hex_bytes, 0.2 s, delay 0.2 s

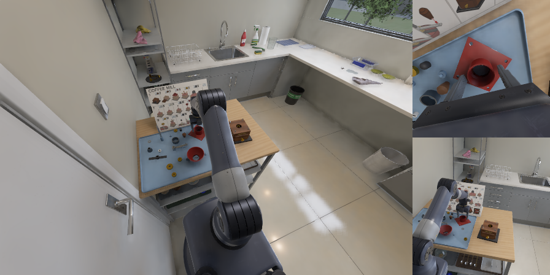R -52 704 672, 1 100 -1, 97 -1 23, 74. Base. Camera 747, 0 76 64, 100 0 0

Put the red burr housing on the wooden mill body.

80080581280080080054D800800800
